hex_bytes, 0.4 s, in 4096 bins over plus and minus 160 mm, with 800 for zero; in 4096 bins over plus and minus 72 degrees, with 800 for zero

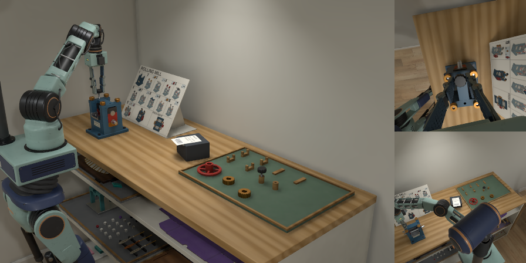R -491 618 2194, -1 100 0, 69 0 72, 32. Base. Camera 830, 0 36 93, 100 1 0

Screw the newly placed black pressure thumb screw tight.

7FB8018028027FFD52D28800800800
